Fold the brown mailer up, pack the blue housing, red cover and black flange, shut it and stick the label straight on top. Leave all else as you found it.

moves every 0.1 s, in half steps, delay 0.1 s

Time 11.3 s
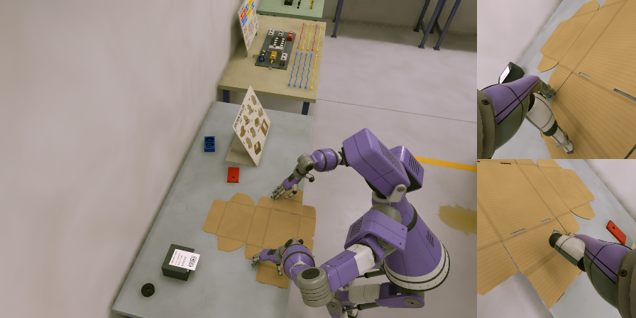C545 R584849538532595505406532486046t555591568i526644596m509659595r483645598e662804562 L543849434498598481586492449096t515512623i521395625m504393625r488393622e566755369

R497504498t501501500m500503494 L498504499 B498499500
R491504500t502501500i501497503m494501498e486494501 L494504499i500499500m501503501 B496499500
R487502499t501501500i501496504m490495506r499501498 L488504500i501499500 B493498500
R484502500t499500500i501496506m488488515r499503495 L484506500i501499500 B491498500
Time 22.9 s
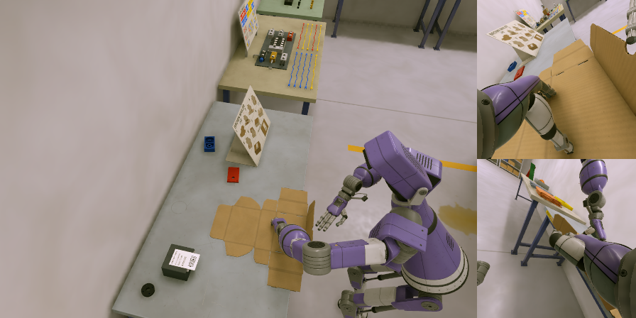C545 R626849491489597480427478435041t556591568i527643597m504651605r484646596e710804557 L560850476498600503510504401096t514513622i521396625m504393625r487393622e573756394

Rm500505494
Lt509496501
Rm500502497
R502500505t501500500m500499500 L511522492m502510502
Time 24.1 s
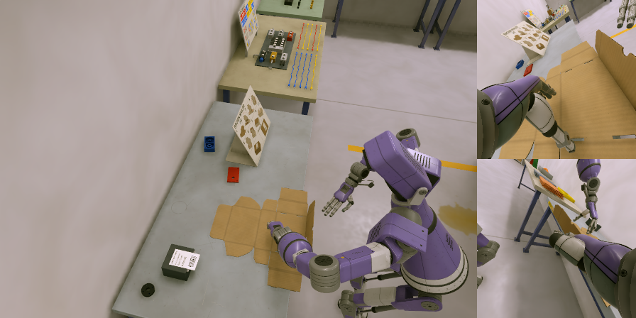C545 R639845514492599492425488435042t555591568i527643597m504653602r482645597e721776566 L553841464500600505514505401096t517512623i521396625m504395625r487393622e577756380

R522488567514514483500 L439500432503488502500t498500500
R515488563515516481500t499500499 L438500434503488502500e517516466
R510488560513516480500 L436500430503488502500e516508472
R502488554512514482500t499500500 L439500432504488500500e512508479
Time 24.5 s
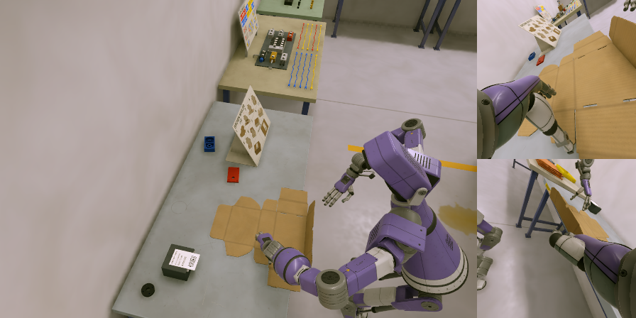C545 R644843528505600502418505443042t555591568i527643597m504653602r482645597e722762567 L540841449498600508523508403096t515512623i521396625m504394625r487393622e582760369

R489494544512512482500 L438500431504488500500e513510480
R474500531511512483500 L439502432502488501500e506510490
R456504521511510483500t502500500 L437500435502488501500
R444508515510508485500t501500500 L439500436503488502500
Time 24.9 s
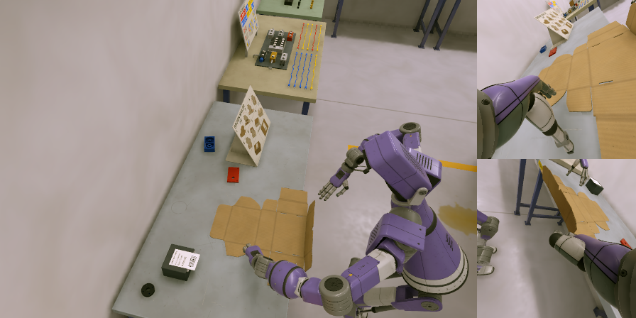C545 R641841538518598510415521452042t555591568i527643597m504653602r482645597e721768567 L526840434497599510532511406096t515512623i521396625m504394625r487393622e584762365

R443506507507508488500t499500500 L445500442503490502500
R452506503506506490500 L457500453502492501500
R472504501 L478500474
hold
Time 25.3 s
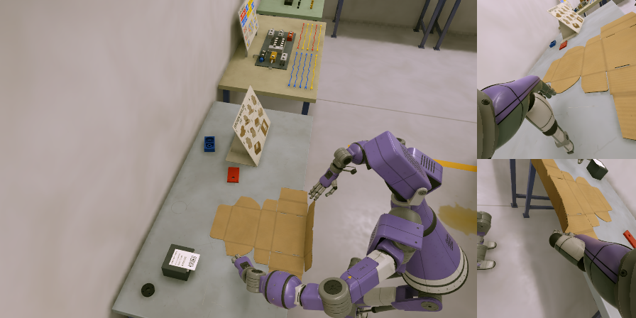C545 R630843539527595513415530457042t555591568i527643597m504653602r482645597e708790565 L515840423496599512538513408096t515512623i521396625m504394625r487393622e584766365

R500500500t501500500 L500500500
Rt502500500
Lt514493501i501491496m500489498r499489496
Rt499500500 Lt520486501i502493497m500483495r498484493
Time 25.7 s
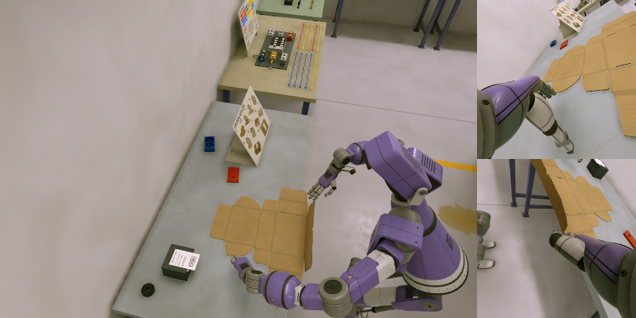C545 R630843539527595514415531457042t556591568i527643597m504653602r482645597e707791565 L515840423496599512538513408096t516512623i521395625m504393625r487393621e584766365

Lt517473502i503493497m500484494r497484493
Lt509464500i502493497m500484493r497485491
Lt505461496m500484492r498486490
Rt501500500 Lt504461489i501493497m500486492r498486489
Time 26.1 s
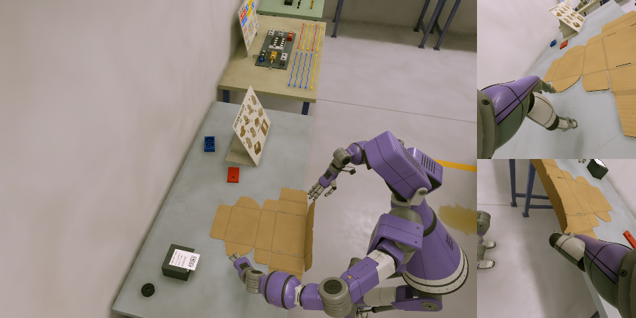C545 R630843539527595514415530457042t555591568i527643597m504653602r482645597e707791565 L515840423495599512538513408084t536478625i523389622m504370618r484371611e584766365

Rt502500500 Lt503463483i501493497m500489494r499489490
Lt501467480i501494496m500493495r499492492
Rt499500500 Lt498472478i500494496m500494496r499495495
Lt500482480i500494496m500494496
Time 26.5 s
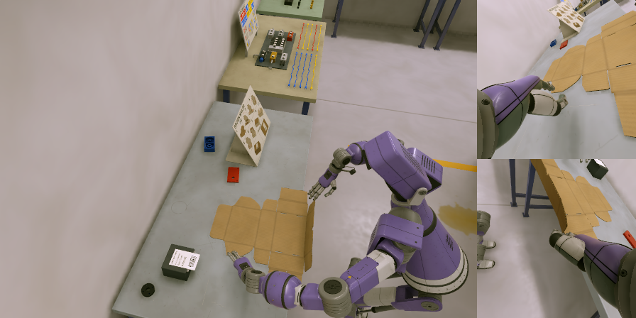C545 R630843539527595514415530457042t556591568i527643597m504653602r482645597e707791565 L515840423495599512538513408047t542431605i524383619m504356609r483357599e584766365

Lt507489483r500499499
Lt507494487i501494496m500496497
Rt501500500 Lt507495488i501494496m500495496
R494498503t502500500 Lt506496489i501494496
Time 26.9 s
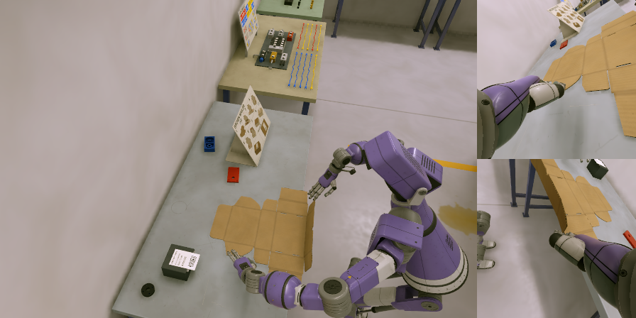C545 R630843539527595514415530457042t555591568i527643597m504653602r482645597e707791565 L515840423495599512538513408036t547416584i524380618m504350605r482355597e584766365

R469488519500498500500 Lt505497491i501494496
R445482533t499500500 Lt503498495i500494496
R430482527501502498500 Lt502498497i500494496m500499499
R421488511501508498500 Lt501499498i500494496
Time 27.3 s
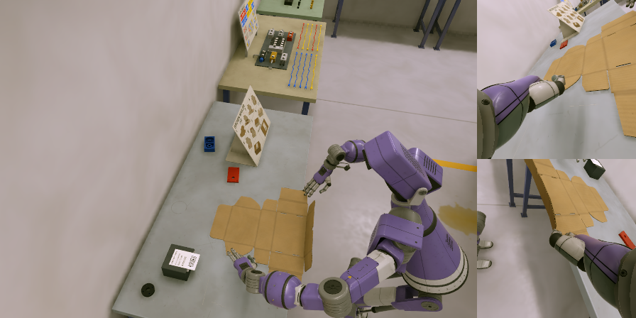C545 R622840544527595514415531456042t555591568i527643597m504653602r482645597e701794565 L515840423495599512538513408036t553412573i525375615m504346602r482355597e584766365

R412494494501514498500 Lt501499498i501494496
R407500482504520497500t501500500 Lt500499498i501494495m500499499
R402500478504522497500t502500500e401514472 Lt501499497i501495495
R407502478503522499500 Lt501499497i501495495
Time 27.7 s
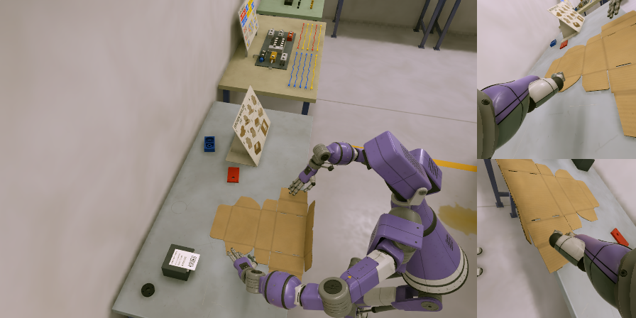C545 R602839542531594511412533467042t555591568i527643597m504653602r482645597e681801561 L515840423495599512538513408039t554410570i526368609m504345601r482355597e584766365

R426508482502518501500t499500500 Li501493493
R447516484500512500500 Lt500499499i501491491
R469528490502506501500 Li500493493
R486538492
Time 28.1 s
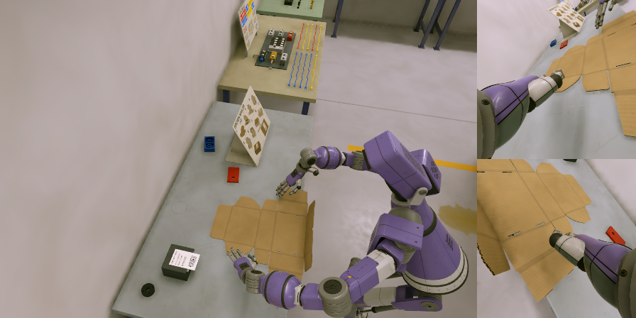C545 R587841538534594508409534478042t555591568i527643597m504653602r482645597e665802555 L515840423495599512538513408043t555409568i527359600m504345600r482355597e584766365

R500538491t501500500
R507530488t502500500 Li500499498
R518518485
R528512486t499500500m503499502 Li501498497
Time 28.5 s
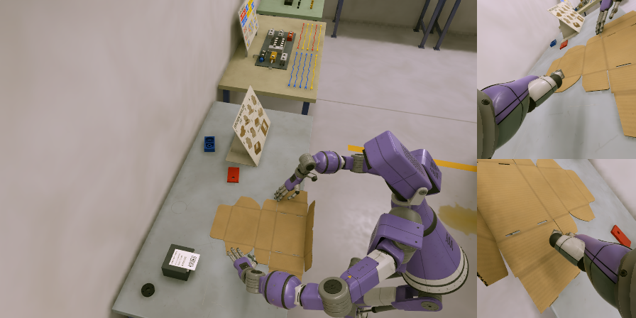C545 R587848536532594508408533479043t556591568i527643597m501655600r482645597e665805553 L515840423495599512538513408043t555409568i526357598m504345600r482355597e584766365

R532510488m507496506 Li501496495
R532500492m510493509
R523478504m512488514
R513458514t501500500m510489511 Li499500500
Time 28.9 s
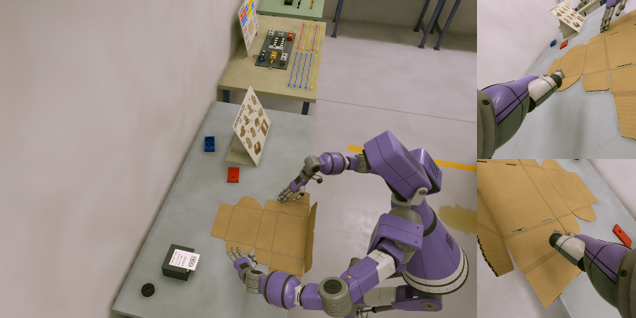C545 R593848534531595508408532479043t555591568i527643596m507655600r482645597e670807554 L515840423496599512538513408044t555409568i527354594m504345600r482355597e584766365

R513456518499496497500t502500501m502496504 Li500501501
R527468517499492497500t501500500m494506494 Lt499500500
R557484518498486499500t499500500m492506494 Li500502502
R583496519499480502500m493506494 Lt499501500
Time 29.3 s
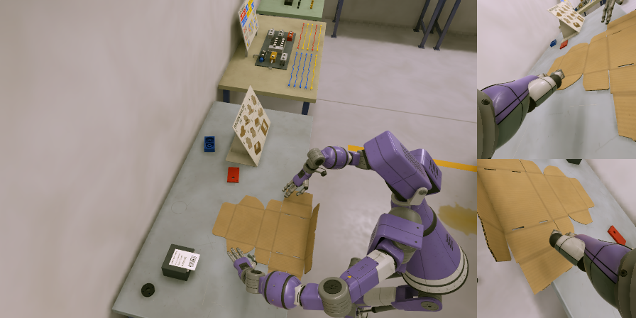C545 R598840538532594509409533474040t556591568i527643597m509650607r482645597e673803557 L515840423496599512538513408044t554409568i527355595m504345600r482355597e584766365

R597502519499478502500m497503496
R597502519499476502500m499502497 Lt499501499
R589502517497476501500t501500500 Lt499501499
R578504512497480501500t502500500 Lt498501499
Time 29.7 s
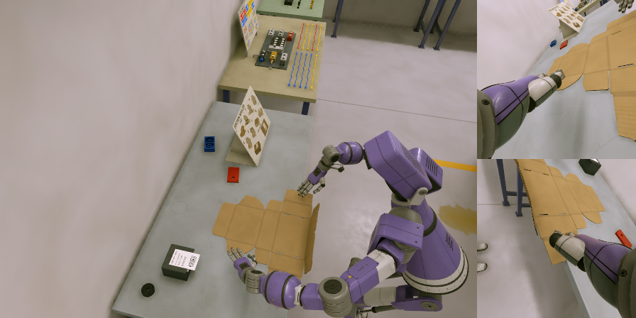C545 R619840543528595514414531459042t555591568i527643597m505653602r482645597e693798563 L515840423496599512538513408044t553410567i527356597m504345600r482355597e584766365

R557512497498488499500 Lt501500500
R535518487t499500499 Lt503499501
R516514488
R505504496500500500500t499499500
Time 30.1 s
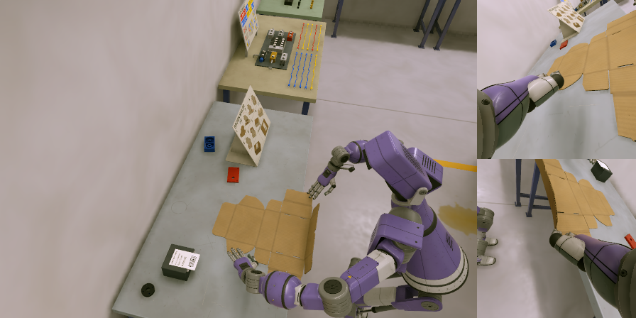C545 R629842542527595516418531452042t555591568i527643597m505654602r482645597e706791565 L515840423496599512538513408044t554409568i527356597m504345600r482355597e584766365

hold
hold
R500510491500506500500t502501500 L498516499503500502500t502500500
R502520480500510500500t501501500 L496534500507500504500t501500500
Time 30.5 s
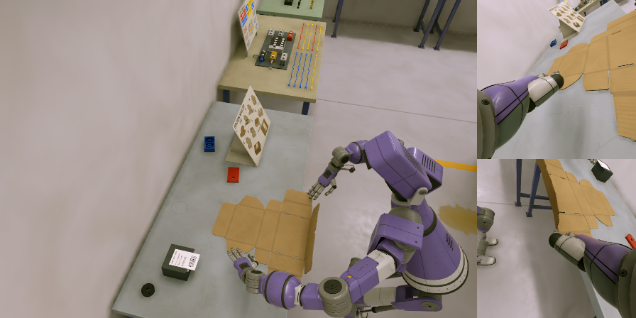C545 R629843541527595516418531453043t555591568i527643597m505654602r482645597e707791565 L515840423495599512538513408043t555409568i527356597m504345600r482355597e584766365

R502522480500508500500t499500500 L496546500508500502500t499500500
R502516488500506500500 L496538500505500503500
R501510494 L497520501
L500504500502500501500
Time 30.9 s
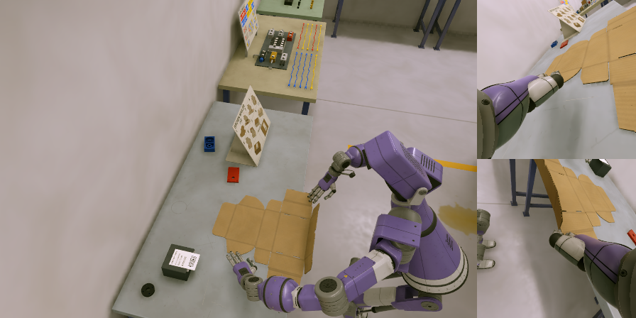C545 R630847538528595514415531458043t555591568i527643597m505654601r482645597e707793564 L514849423493598517537518409043t555409568i527356597m504345600r482355597e583770367

Rt501500500m499499501 Lt501500500
Rt502500500 Lt502500500
R500502500m499499501
R500506500t499500500 L500502500t499500500
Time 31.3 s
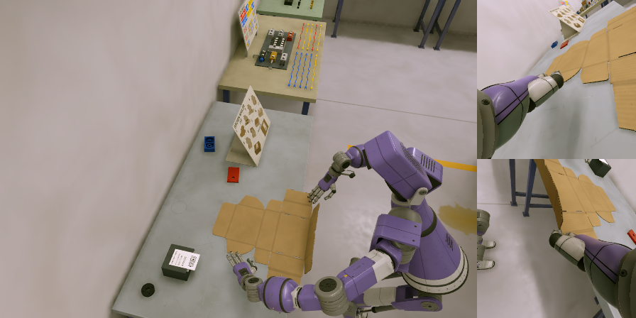C545 R630847538527595514415531457042t556591568i527643597m504653602r482645597e707794564 L514849423493598518537519409043t556409568i527356597m504345600r482355597e583770368

R500510500500502500500m500500501
R502510501m500499502
Rm500499502
Rt501500500 Lt501500500
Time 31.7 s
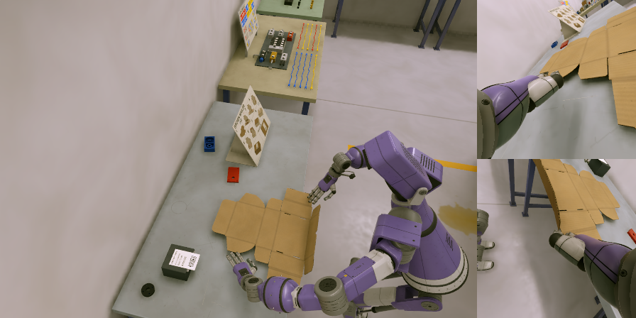C545 R630848538527595513414530458043t555591568i527643597m504654602r482645597e708794564 L514849423493598518537519409043t555409568i527356597m504345600r482355597e583770368

Rt502500500m500502497 Lt502500500
Rm500505493
Rt499500500 L499498497499502502500t499500500
Rm499505493 L498494492498502503500
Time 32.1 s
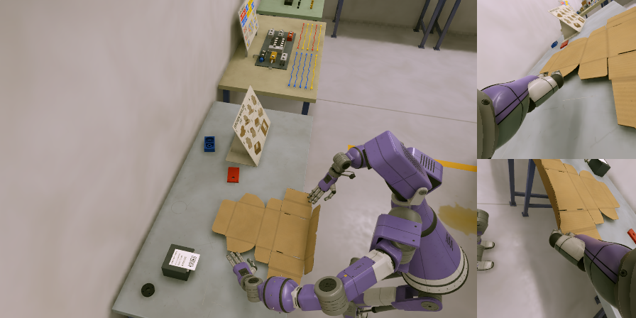C545 R630848538527595513414530458043t556591568i527643597m505655600r482645597e708794564 L514849423493598517537519409043t556409568i527356597m504345600r482355597e583770368

Rm499505493 L495490484495502504500
Rm499504493 L493486476493504508500e502482492
Rt501500500m499504494e494496503 L492482466492506510500t501500500e505478491
Rt502500500m500497504 L492476457490508513500t502500500e511480481
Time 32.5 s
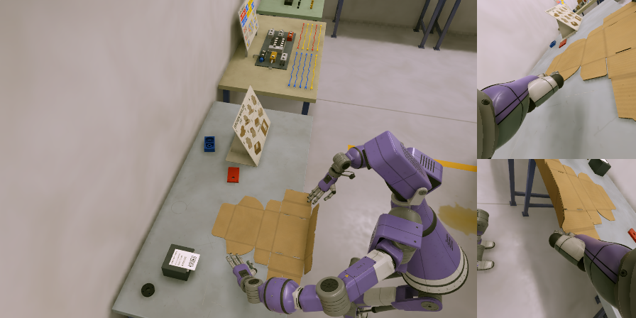C545 R630849538527595513414530458046t555591568i527643597m504661592r482645597e708794564 L513847418489598514534517407043t555409568i527356597m504345600r482355597e583768366

Rm501493510 L492474448490510515500e514476478
Rt499500500m501493510 L494472442487510516500t499500500e515474477
R500500500m501490513 L495470435486510517500e517474473
Rm501488514 L499470428486510517500e526478466
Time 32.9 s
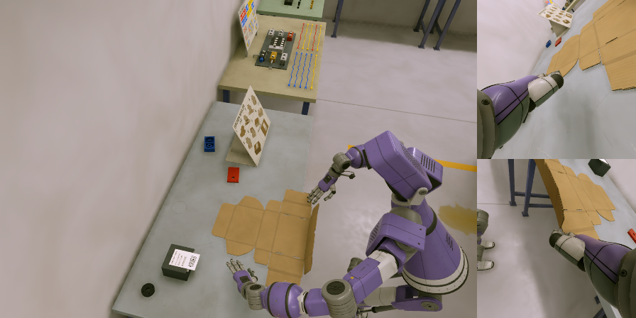C545 R630848538527595513414530458045t555591568i527643597m504658597r482645597e707793564 L511841406478597507525512404043t555409568i527356597m504345600r482355597e586763362

Rm502487514 L503470424486512517500e529480464
Rt501500500m501492508 L509476422486514517500t501500500e532482463
Rt502500500m500498501 L514482425486514517500t502500500e534486464
Rt501500500m498504495e497498501 L521488425487516516500e539492462
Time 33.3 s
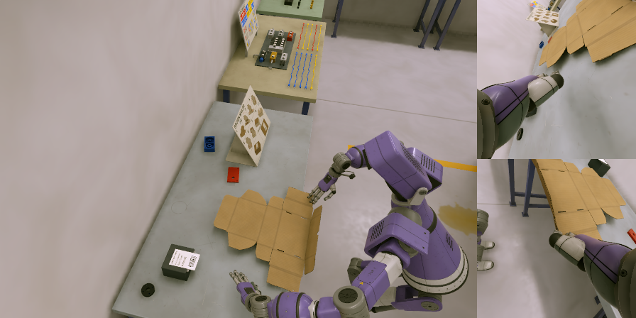C545 R630848538527595513414530458040t555591568i527643597m506648608r482645597e707793564 L512835389465594499515505401043t555409568i527356597m504345600r482355597e593758354

Rt499500500m497507491 L527496430488516514500t499500500e541500463
Rm496510488e496508500 L532506442490518515500e543510464
R498500499501500498500m497510487 L535514458492520514500e542518466
R500502500m498504495 L537524470495520513500e541530468
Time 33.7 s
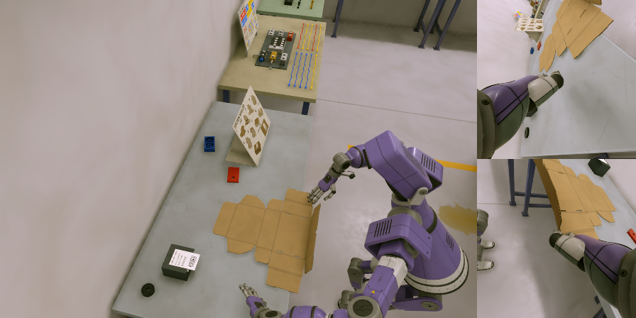C545 R630849538527595513414530458044t555591568i527643597m502657596r482645597e707792564 L518834375454589497501497400043t555409568i527356597m504345600r482355597e602758346

Rt501500500m502498503 L528524479499514513500t501500500e536532477
Rt502500500m503494508 L519528486506504510500t502500500e532540484
Rt501500500m503493509e500506500 L508526490511492504500e527554488
Rt499500500m504491511 L501524498515482494500t499500500e521560496
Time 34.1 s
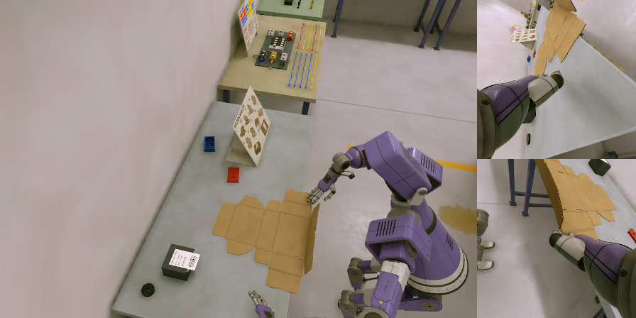C545 R630848538527595513414530458045t556591568i527643597m503658596r482645597e707793564 L523840371446584502494499400043t556409568i527356597m504345600r482355597e610766340

Rm504492510 L498526512519478486500e509562505
Rm503492509 L501528523519480478500e500558512
Rm502492509 L499526531518480476500e493552517
Rt501500500m499492508 L495524543515484477500t501500500e485550523
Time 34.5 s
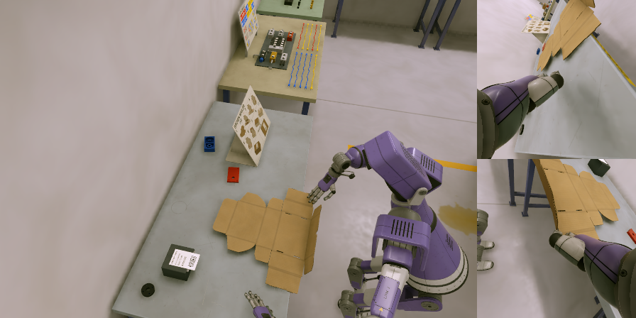C545 R630848538527595513414530458042t555591568i527643597m507652603r482645597e707793564 L523846374456590506510511401043t555409568i527356597m504345600r482355597e613779341

Rt502500500m496495505 L490520554515486477500t502500500e479548530
Rt501500500m494499501 L485514560514488478500e477542533
Rt499500500m493503497 L482510565512490479500t499500500e471534536
Rm493506493 L482506573509492480500e470530538
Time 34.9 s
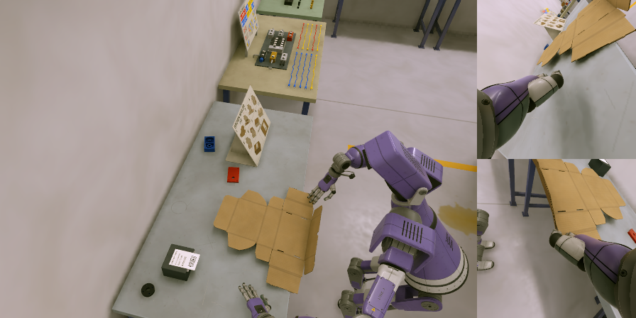C545 R630848537527595513415530458041t556591568i527643597m504650606r482645597e707793564 L522850387472595513523519405043t556409568i527356597m504345600r482355597e608789347

Rm495508490 L482498570507492483500e468524537
Rm500507491 L481494567506494485500
Rt501500500m506503495 L480488564503496486500t501500500
Rt502500501m511503496 L479486562502496488500t502500500
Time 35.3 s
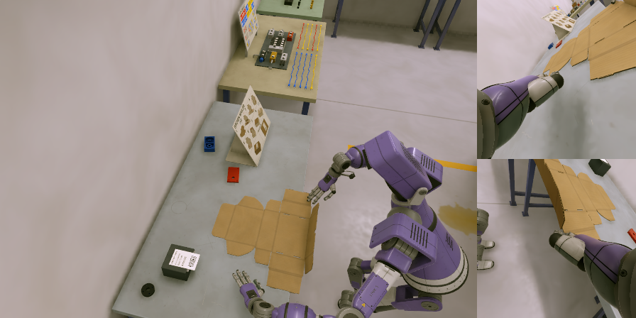C545 R630848538527595514414531458045t555591568i527643597m499659595r482645597e707793564 L518850402484597516530520407043t555409568i527356597m504345600r482355597e601794356

Rt501500500m513502495 L481484558503496490500
Rt499500500m512503494 L483482550502496492500t499500500
Rm505502495 L486482542499498493500
Rm495500500 L489484537498498495500
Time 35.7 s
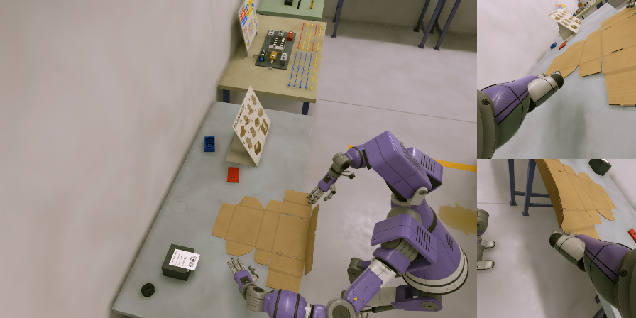C545 R630848538528595514415531458046t555591568i527643597m514660592r482645597e707793564 L514846414491598517534519408043t556409568i527356597m504345600r482355597e595795363

Rm491497505 L491488529499498497500
Rt501500500m490498504 L494490519t501500500
Rt502500500m487499501 L496494511t502500500
Rm487500498 L499498506500500500500
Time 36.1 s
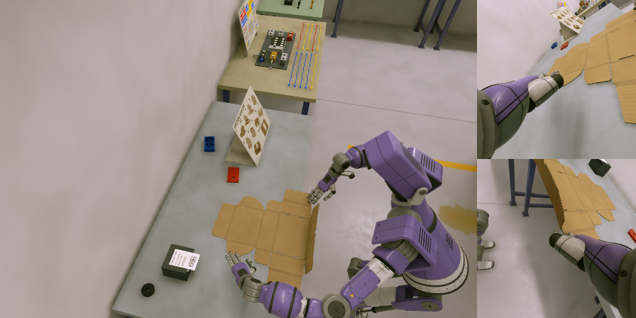C545 R630848538527595513415530458044t555591568i527643597m506658597r482645597e707793564 L513843419493598516535518408043t555409568i527356597m504345600r482355597e592795368

Rt499500499m488501497 Lt499501500
Rt498500500m496503495
Rm506504494
Rm513503497
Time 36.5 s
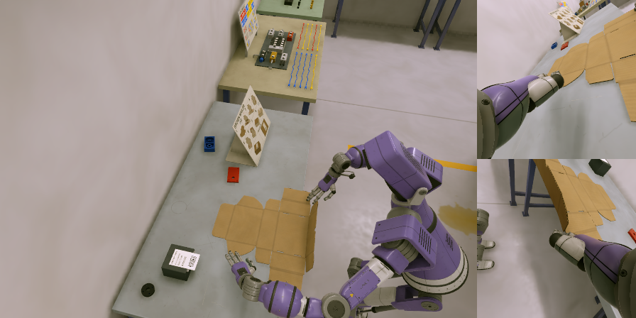C545 R630848538527595514415531458045t555591568i527643597m495660593r482645597e707793564 L513843420493598516535518408044t555409568i527356597m504345600r482355597e591795368

R500488500t501500500m510498503 L501510498t501499500
R500472504500498500500t502500500m503496506 L503522502503498499500t502499500
R492478514500496500500m499493509 L506536506506496501500
R484496521500494500500t499500499 L508544507507496504500t499500500
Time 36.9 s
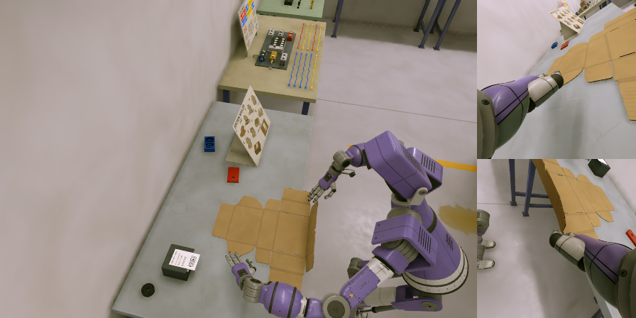C545 R630845539527595514415531457044t556591568i527643597m505658597r482645597e707792565 L513846420493598518536519409043t556409568i527356597m504345600r482355597e592796368

R485512519500494500500 L508546507507496504500
R495518509t499500500 L507544504506496501500
R499520502 L507538504506498501500
R500518500t501500501 L504528505503498502500t501500500
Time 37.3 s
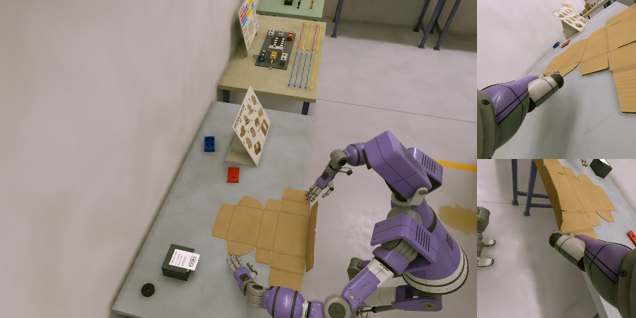C545 R627847542527595515416531455042t555591568i527643597m505654601r482645597e705793564 L515856422491597522539524411043t555409568i527356597m504345600r482355597e595801369

R501514498t502500500m499499501 L503518504t502500500
Rt501500500m499499501
Rt499500499m499499502 L499506518503504502500t499500500
R500502500t498500500m499498503 L497510542508512502500
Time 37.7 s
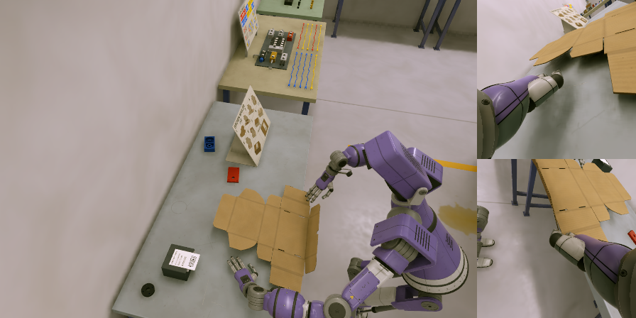C545 R627849542526595514416530455042t556591568i527643597m504653601r482645597e706794564 L515859422490597523539526411043t557409568i527356597m504345600r482355597e596804370

Rm499498503 L497514558510516503500
Rm500498503 L497516563510516503500
Rt501500500m500498502 L500510553510514503500t501500500
Rt502500500m500502496 L501500539511508504500t502500500
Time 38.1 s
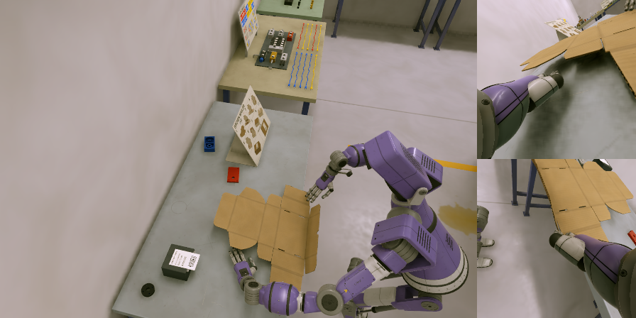C545 R627849542526595514416530454042t554591568i527643597m504653603r482645597e706794564 L515862435491594532528533410043t555409568i527356597m504345600r482355597e592807380

Rm500505493 L501492530515506506500
Rt499500500m501505493 L503486527518504505500t499500500
Rm501505493 L501488519514502503500
Rm500505493
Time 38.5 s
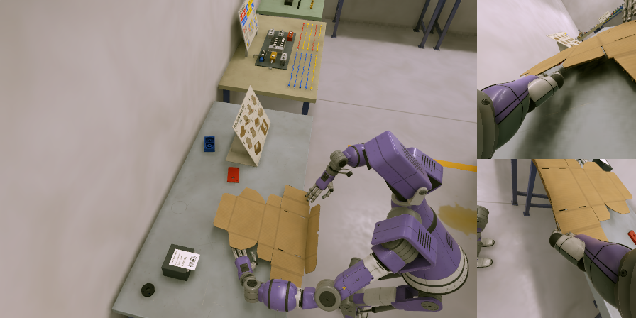C545 R628849542526595515416530455042t555591568i527643597m505654602r482645597e706794564 L515860442489590543523544413043t556409568i527357597m504345600r482355597e592809385

L499500502
Rt501500500m499505493 Lt501500500
Rt502500500m499505493 Lt502500500
Rm499505493
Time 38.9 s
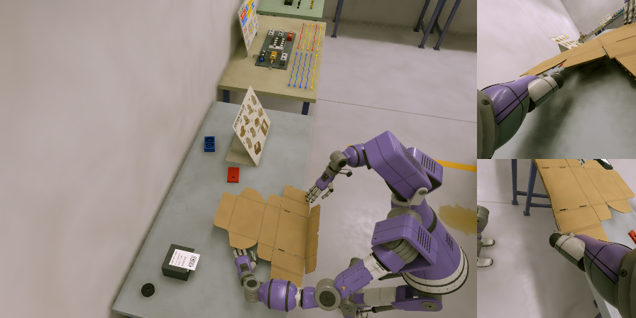C545 R627849541527595515416530455044t555591568i527643597m505657598r482645597e706794564 L515860443489589544523545414043t556409568i527357597m504345600r482355597e592809386

Rt499499500m499503495 Lt499500500
Rm500498503
R500492500m500497505
R500484500m501497504
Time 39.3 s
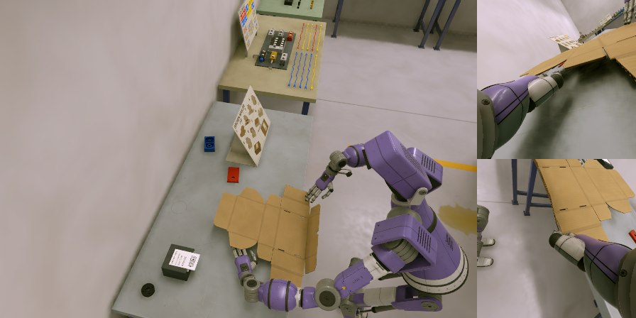C545 R627849541527595515416531455045t555591568i527643597m504658596r482645597e705794564 L515860443489589544523545414043t555408568i527357597m504345600r482355597e592809386

R499480502t501501500m501497503 Lt501500500
R499480502498498499500t502501500m500497503 Lt502500500
R488482505494492499500m500498503
R475484511490486501500t499500500 Lt499501500
